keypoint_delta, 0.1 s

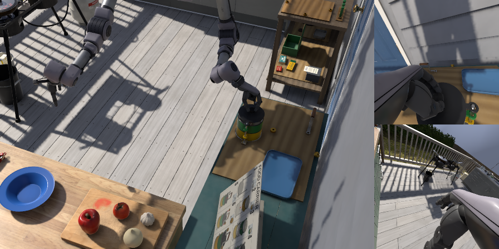R -600 1240 1405, -6 99 -12, -35 9 93, 96, tips 15 -12 123, 26 105 124, 5 106 125, -16 106 122, -40 102 103. L 316 1326 1422, 7 92 -39, -99 3 -13, 17, tips 15 -31 124, 22 -63 125, 5 -63 125, -12 -43 56, -28 -41 50. Base. Camera 1500, 0 71 70, 100 -1 0

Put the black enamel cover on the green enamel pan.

R500500500 L500499500515501502486501498t502476492i499513496m500512495r500500500l500500500
